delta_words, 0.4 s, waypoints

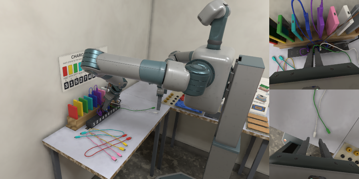R 221 675 1197, 0 100 0, 23 0 97, 42. L -171 648 1101, -41 88 25, 50 -1 87, 7. Base. Camera 733, 2 41 91, 100 -6 0

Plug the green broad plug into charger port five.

R right 0 L right 8 down 10 near 5 tipaway 0 close 7 B500500500
